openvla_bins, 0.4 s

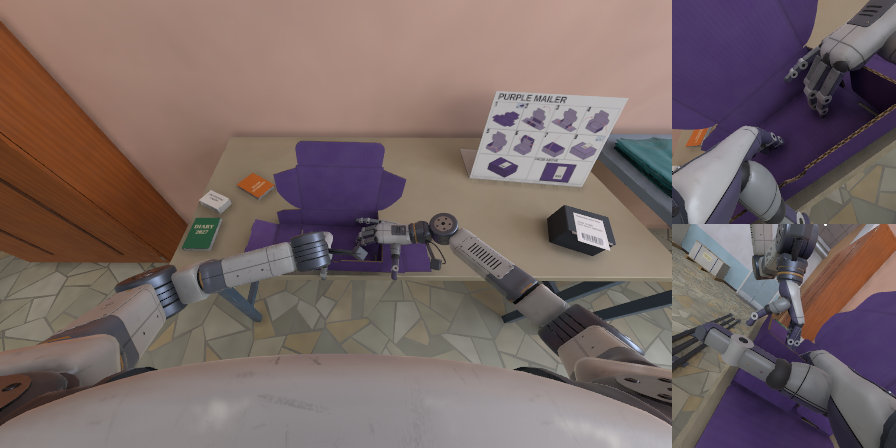R 106 80 708, -47 47 75, -87 -36 -32, 49, tips 123 19 41, 21 83 125, 4 82 126, -13 77 122, -42 123 84. L -31 105 663, -1 66 75, -6 75 -66, 96, tips 15 9 122, 21 -104 125, 4 -107 125, -12 -106 121, -28 -103 103. Base. Head 0 54. Camera 1402, 0 -59 -81

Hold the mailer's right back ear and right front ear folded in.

127 131 134 135 129 128 130 128 128 128 128 128 128 128 128 128 128 128 128 135 128 130 128 128 128 128 128 128 254 128 127 128 128 128 128 128 128 128 128 128 128 128 128 128 128 128 128 128 128
